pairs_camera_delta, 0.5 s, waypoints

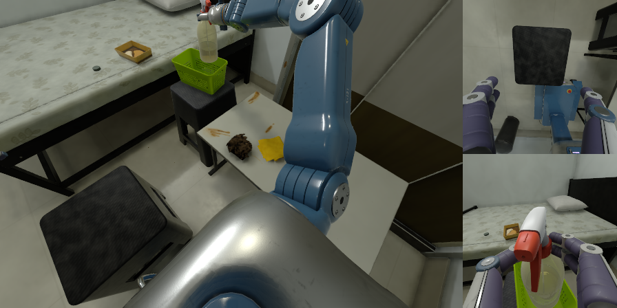R -106 -569 657, -61 -53 59, 78 -53 34, 27, tips 0 -22 145, 12 22 146, -12 23 146. L -498 45 275, -1 53 85, 71 -60 38, 126, tips 0 75 145, 12 -74 147, -12 -74 147. Camera 1121, 1 -52 -85

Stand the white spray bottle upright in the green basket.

R: position x=-78 y=+6 z=+82 rotation rx=-0.5 ry=+2.6 rz=+4.3 grip=-15 thumb thumb_x=+0 thumb_y=+20 thumb_z=-8 index index_x=+0 index_y=-14 index_z=-5 middle middle_x=+0 middle_y=-17 middle_z=-6 | L: position x=+0 y=+0 z=+0 rotation rx=+0.1 ry=+0.0 rz=+0.0
